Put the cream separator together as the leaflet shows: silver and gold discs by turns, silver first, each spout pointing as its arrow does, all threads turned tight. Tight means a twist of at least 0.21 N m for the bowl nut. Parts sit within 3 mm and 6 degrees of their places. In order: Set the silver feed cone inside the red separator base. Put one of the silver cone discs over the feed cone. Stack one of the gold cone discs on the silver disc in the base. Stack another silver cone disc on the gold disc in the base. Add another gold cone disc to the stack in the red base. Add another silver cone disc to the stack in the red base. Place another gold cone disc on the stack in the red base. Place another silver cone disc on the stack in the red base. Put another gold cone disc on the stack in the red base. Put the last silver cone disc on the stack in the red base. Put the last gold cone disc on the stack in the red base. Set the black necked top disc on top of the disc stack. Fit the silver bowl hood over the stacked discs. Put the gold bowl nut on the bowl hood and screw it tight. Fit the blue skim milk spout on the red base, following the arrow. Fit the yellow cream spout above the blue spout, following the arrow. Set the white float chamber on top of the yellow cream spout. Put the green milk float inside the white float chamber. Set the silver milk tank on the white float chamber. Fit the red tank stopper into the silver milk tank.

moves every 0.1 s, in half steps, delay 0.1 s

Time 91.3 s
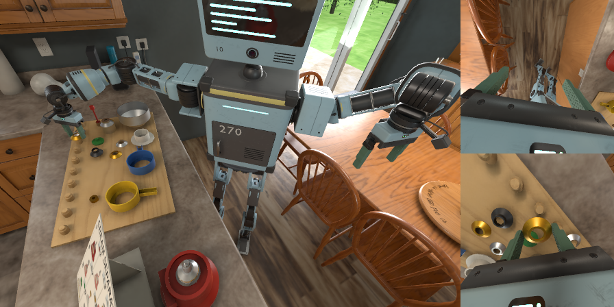C544 R331675446499600500401499515057e393608490 L613605351500600500404500473110e661572405

R595480409501476497500e498504496
R595482409499474498500e493502486
R597482410499474498500e488502477
R597482410499472498500e484506465
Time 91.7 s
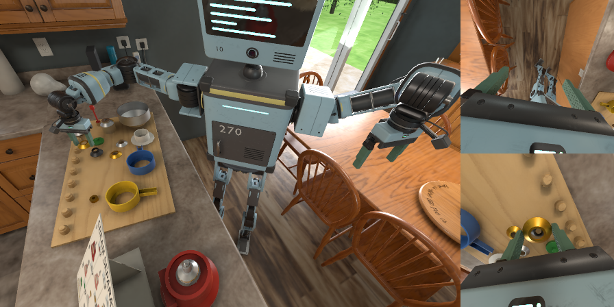C544 R351670426499600500400499497057e393608490 L613605351500600500404500473110e661572405

R595480409499470498500
R595482409501468497500
R596478410499468498500
R597482412500468500500
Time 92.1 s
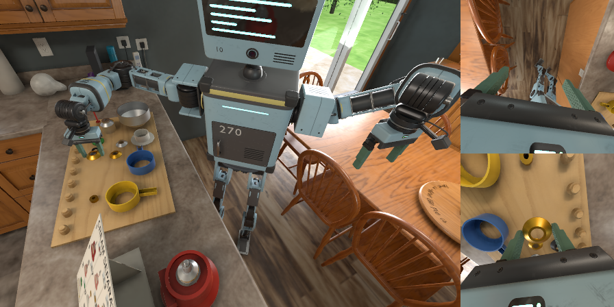C544 R369667408499600500402499478057e389609480 L613605351500600500404500473110e661573405

R596482410500468500500
R596480410500468500500
R594480411500468500500
R594480411499466498500
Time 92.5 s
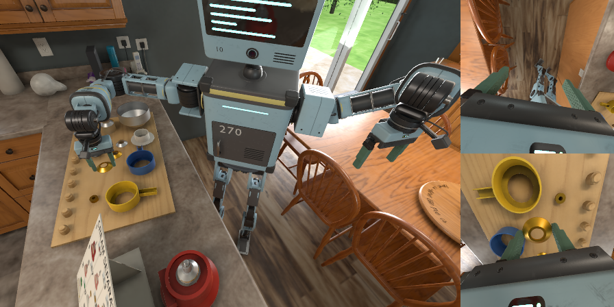C544 R392662386499600500412499453057e384612462 L613605351500600500404500473110e661573405

R594480411499466498500e506502385
R596480410500466500500
R596478410500468500500
R596480410500468500500
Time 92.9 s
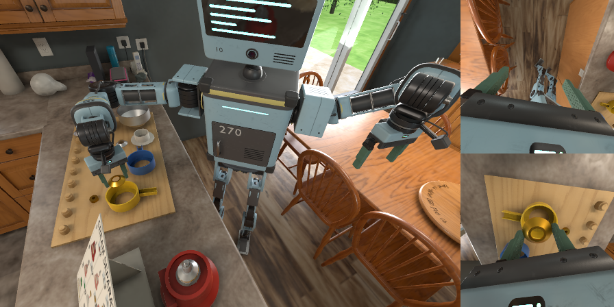C544 R412658366500600500427500432057e385613436 L613605351500600500404500473110e661573405

R595482413500468500500
R595480413498468501500
R594480411498470501500
R594480411500472500500e574482399
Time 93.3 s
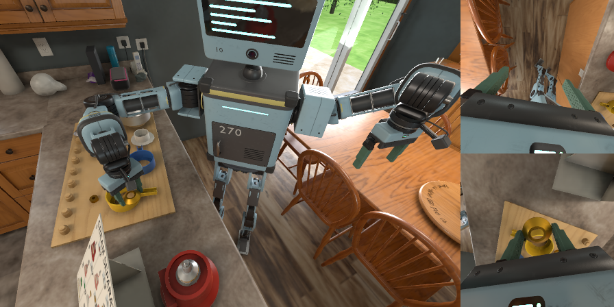C544 R432653346500600500445500416057e394613411 L613605351500600500404500473110e661573405

R596480410499472498500
R596480410497474499500
R595484413498476501500
R594480411498476501500
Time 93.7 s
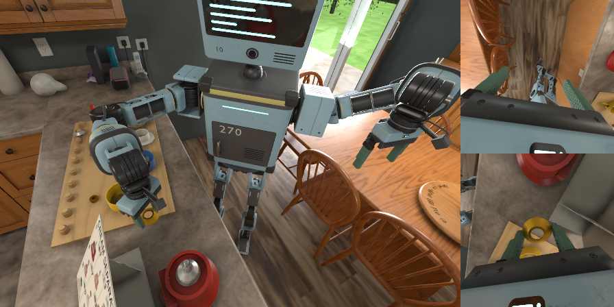C544 R452649326500600501464501407057e412609389 L613605351500600500404500473110e661573405

R594480411498478501500
R586484418498482501500
R572490430497486499500
R558498443497490499500
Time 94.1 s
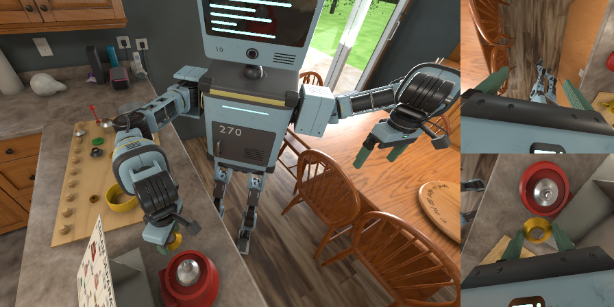C544 R470646309500600501478501402057e438605374 L613605351500600500404500473110e661573405

R538510460498494501500
R519516477
R506516490
R503508496
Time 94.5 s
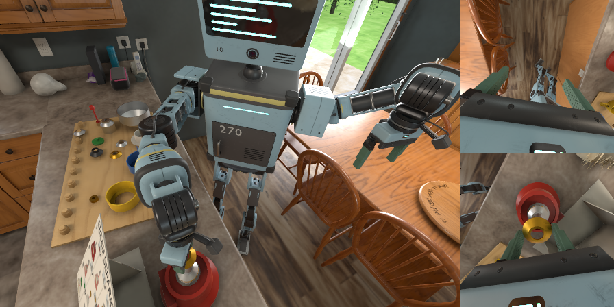C544 R482647298500600501485501401057e457603369 L613605351500600500404500473110e661573405

R499502498
hold
hold
hold
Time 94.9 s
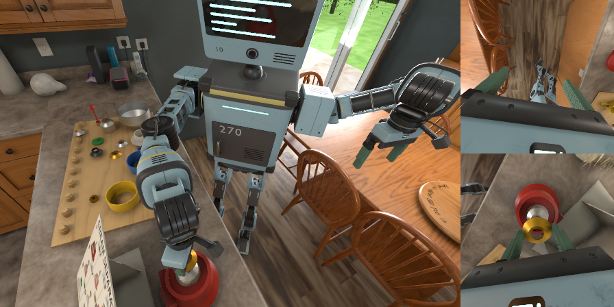C544 R482648297500600500485500401057e457604369 L613605351500600500404500473110e661573405

hold
R498510501500498500500
R501522502
R500528500
R500528500
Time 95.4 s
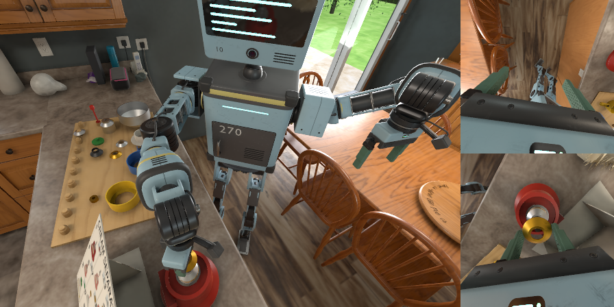C544 R482649297500600500486500401057e457605369 L613605351500600500404500473110e661573405

R500536500
R500544500
R500548500
R499546498
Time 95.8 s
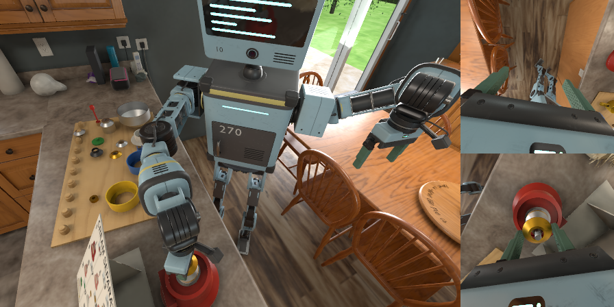C544 R482658298500600500486500401057e455609369 L613605351500600500404500473110e661573405

R500538500
R500524500
R500512500
hold
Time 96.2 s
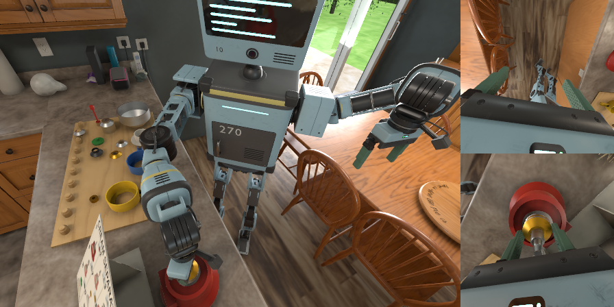C544 R482666298500600500486500401057e455613369 L613605351500600500404500473110e661573405

hold
hold
R500500500500500500511
hold
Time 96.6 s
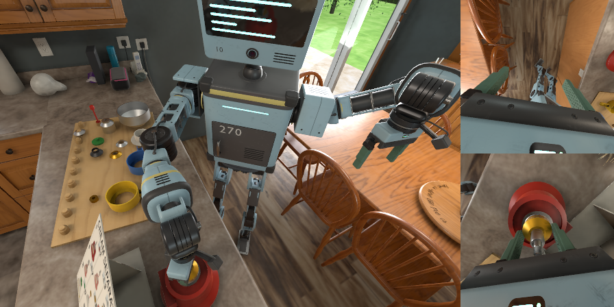C544 R482666298500600500486500401057e455614369 L613605351500600500404500473110e661573405

hold
hold
R500492500
R500478500
R500458500
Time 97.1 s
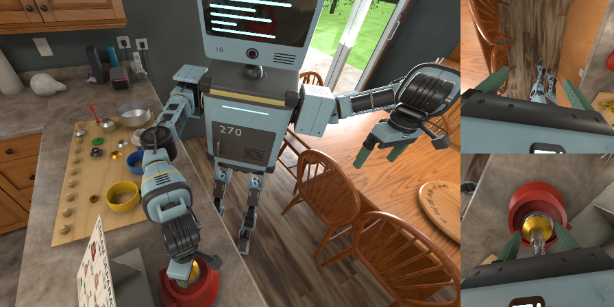C544 R482666298500600500486500401068e455613369 L613605351500600500404500473110e661573405

R500440500
R500428500
R501424502
R501434502
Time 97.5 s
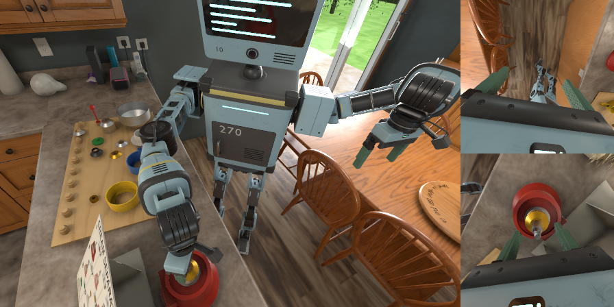C544 R482654297500600500486500401068e456607369 L613605351500600500404500473110e661573405

R500452500
R500472500
R500488500
hold
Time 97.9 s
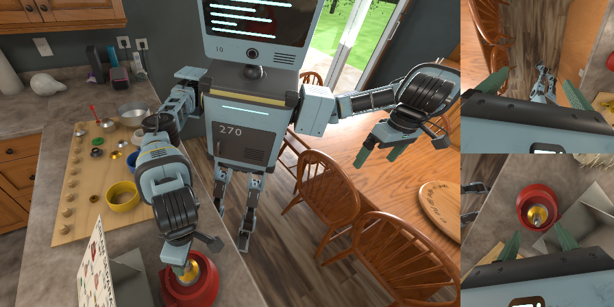C544 R482643298500600500486500401068e458601369 L613605351500600500404500473110e661573405

hold
B498497497
B491491490
B483483482
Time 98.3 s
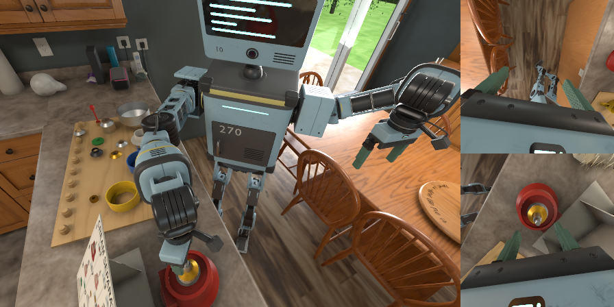C544 R481643298500600500485500401068e458601370 L612605350500600500404500473110e661573405

B478478476
B478478476
B482483481
R506502495500500500500 B491491490
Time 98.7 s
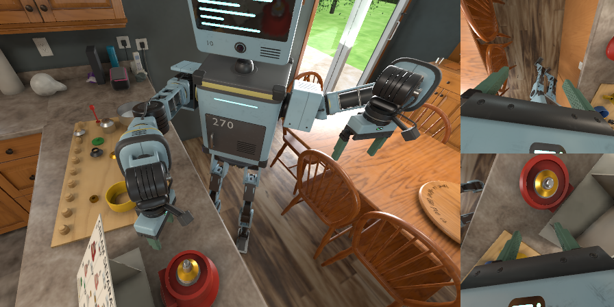C544 R464642314500600500478500402068e448601385 L598604358500600500402500480110e653573407

hold
hold
hold
hold
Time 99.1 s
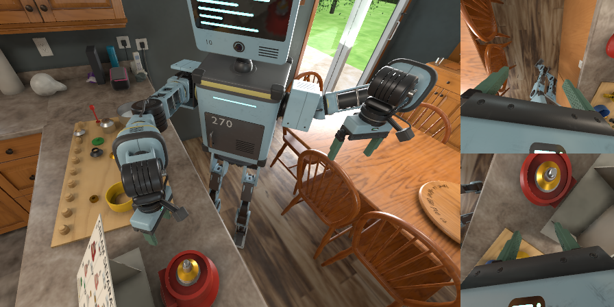C544 R463643315500600500478500403068e445601389 L597605357500600500402500481110e650573408

hold
hold
hold
R500480500
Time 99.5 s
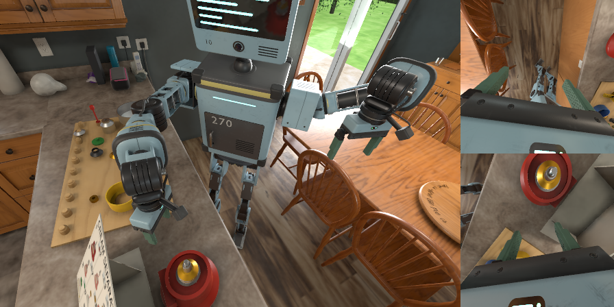C544 R462642315500600500477500403068e445601389 L597605357500600500402500481110e650573408

R494460505
R478454523500504500500
R457466542500508500500
R435484562500512500500
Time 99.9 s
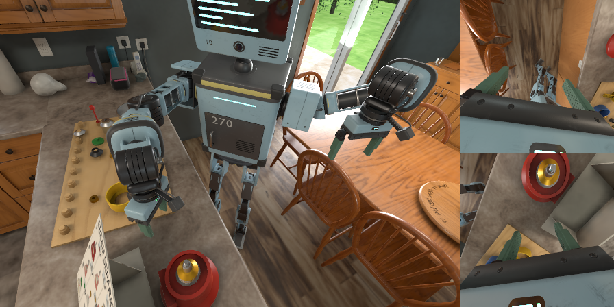C544 R459635318500600500476500403068e442597390 L597605357500600500402500481110e650573408

R423502573500514500500e372506552
R416514581502518499500e374506565
R411520590501520497500e379512575
R407528595502524499500
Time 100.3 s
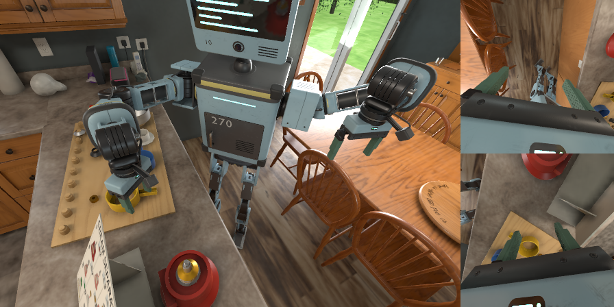C544 R445635332499600499466499406068e416598401 L597605357500600500402500481110e650573408

R404524594502526499500
R404530594502528499500
R404530594502528499503
R403526592502530499500
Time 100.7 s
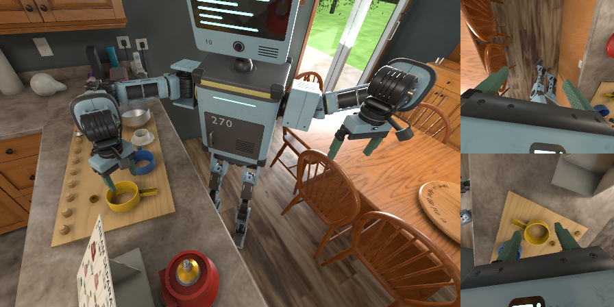C544 R423641356499600499447499415070e394603421 L597605357500600500402500481110e650573408

R404526594502532499500
R406528593502532499500
R405528591502532499500
R405526591500532500500
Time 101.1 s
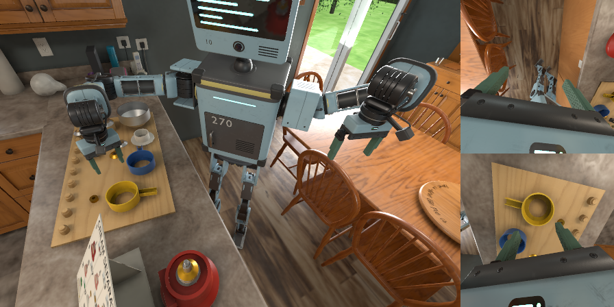C544 R403647377500600500428500430071e381608445 L597605357500600500402500481110e650573408

R405526591500534500500
R406528593502534499500
R406526593502534499500
R405526591500532500500
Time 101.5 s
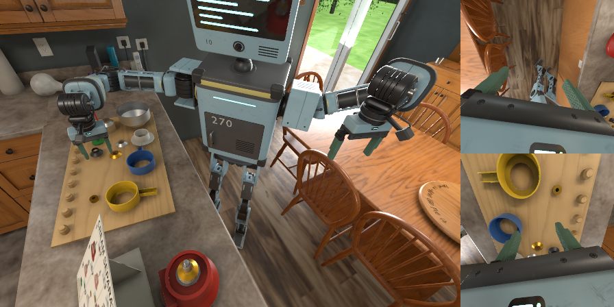C544 R383653398500600500413500451071e377611470 L597605357500600500402500481110e650573408

R405526591500532500500
R406526593501534502500
R406526593501532502500
R405526591500530500500e517502563
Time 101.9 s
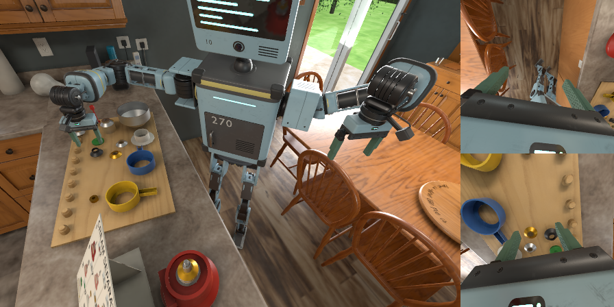C544 R363658418500600500403500474071e380611490 L597605357500600500402500481110e650573408

R405528591500530500500e517504550
R405528591500530500500e515506542
R406526593500528500500
R406524593501526502500
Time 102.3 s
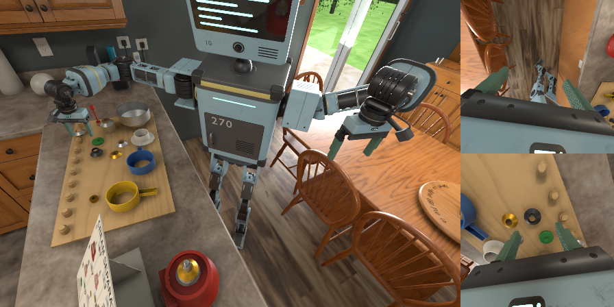C544 R343664439501600499400501496071e384612502 L597605357500600500402500481110e650573407

R407532595503524501500
R405530591501522502500
R407532590501522502500
R415540584501518502500
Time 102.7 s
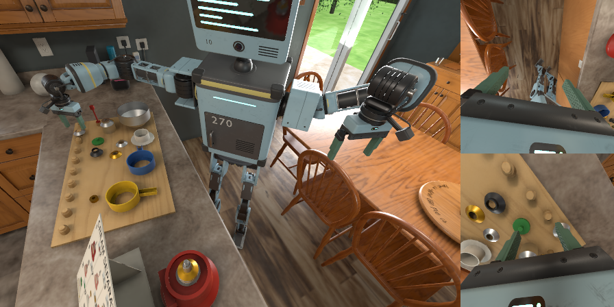C544 R323670460501600500401501514071e385611505 L597605357500600500402500481110e650573408

R425550572501512502500
R446550548501508502500
R472546521
R491532505
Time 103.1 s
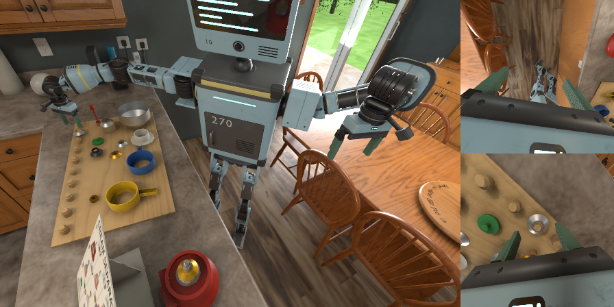C544 R309680474501600500403501523071e382613497 L597605357500600500402500481110e650573408

R500518500
R500506500
hold
hold
hold
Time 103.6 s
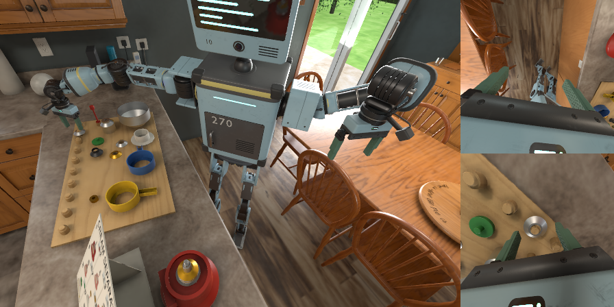C544 R309684474500600500403500523071e381613495 L597605357500600500402500481110e650573408

hold
R507512505
R512526510
R512530510
R507530505
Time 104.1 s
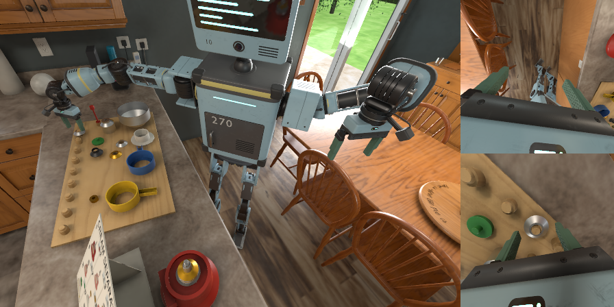C544 R310686475500600500403500523071e381613496 L597605357500600500402500481110e650572408

R504528503
R500522500
hold
R500502500
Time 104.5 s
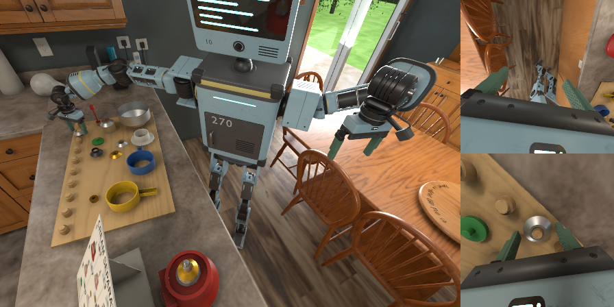C544 R311692476500600500403500523071e381614496 L597605357500600500402500481110e650573408

hold
R500500500
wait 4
R500502500
hold
hold
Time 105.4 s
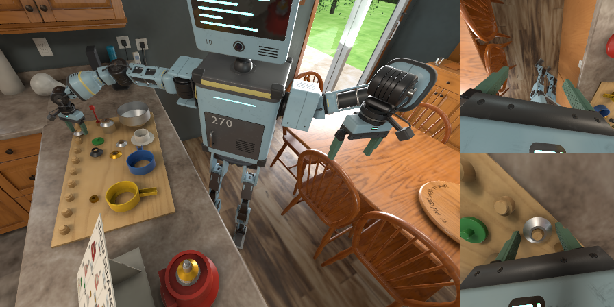C544 R311693476500600500403500523071e381614495 L597605357500600500402500481110e650572408

hold
R500500500500500500481
hold
hold
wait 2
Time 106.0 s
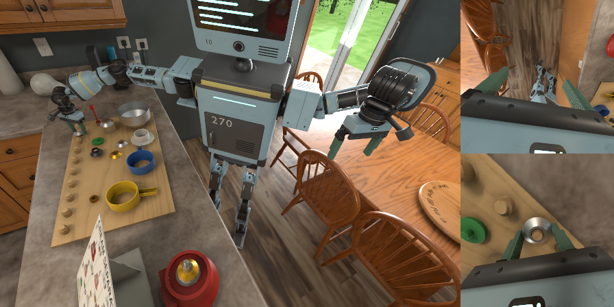C544 R311693476500600500403500523057e381614495 L597605357500600500402500481110e650572408

hold
R502494499
R502482499
R500470500
R500458500e505500518
R500456500
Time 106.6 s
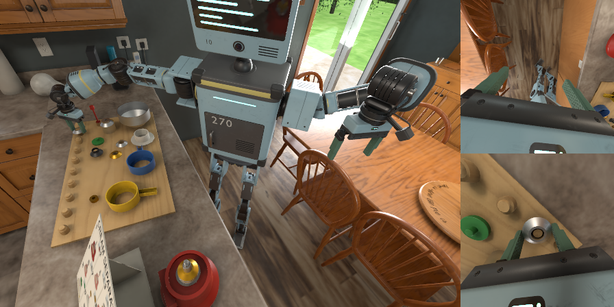C544 R311689476500600500403500523057e382613497 L597605357500600500402500481110e650572408

R501466502
R500478500
hold
hold
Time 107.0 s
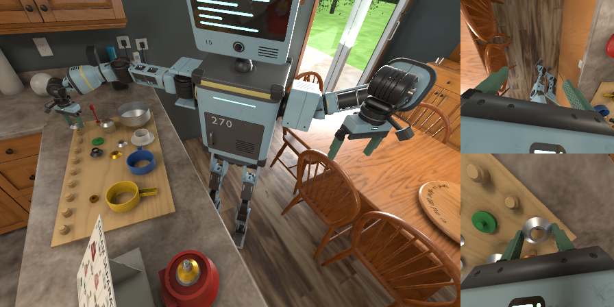C544 R311682476500600500403500523057e383613500 L597605357500600500402500481110e650573408

R500500500
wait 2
B501501500
B504504498
B510510495
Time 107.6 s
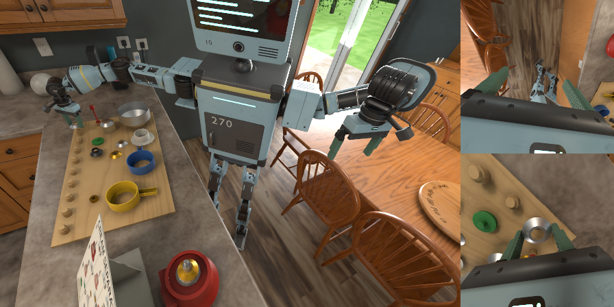C544 R311682476500600500403500523057e383613499 L597605357500600500402500481110e650573407

B518518491
B525525488
B530529486
B532532485
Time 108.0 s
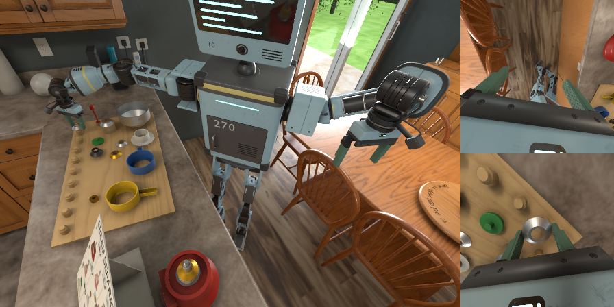C544 R315682474500600500403500525057e388613494 L598604350500600500401500483110e654573396

B532532485
B530530486
B527526488
B521520490
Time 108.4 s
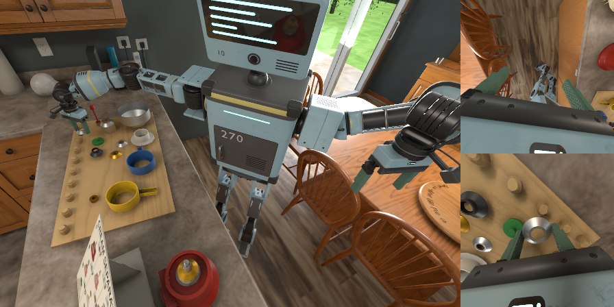C544 R326681464500600500404500530057e399613483 L603605325500600500401500488110e660573372

B514513493
B506506497
hold
hold
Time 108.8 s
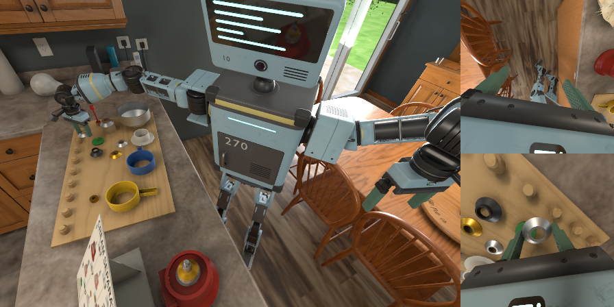C544 R331681459500600501405500532057e404613477 L605605315500600501401500490110e662573361

hold
hold
hold
hold
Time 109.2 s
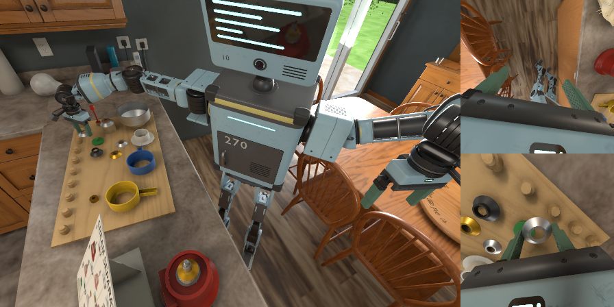C544 R330682460500600500405500532057e404613477 L604605316500600500401500490110e662573361

hold
R502480499
R507460492
R526448471500494500500
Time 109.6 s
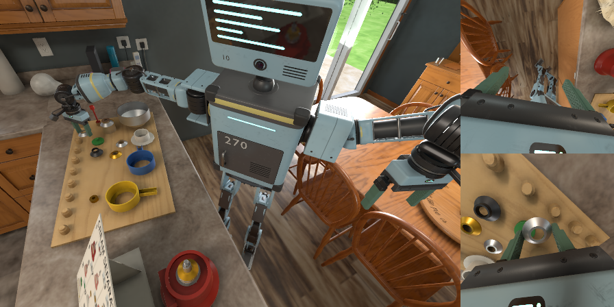C544 R330681460500600500405500532057e404613477 L604605316500600500401500490110e662573361

R544448446500490500500
R564456422499486498500
R577468409499480498500
R584476401499476498500e505502509
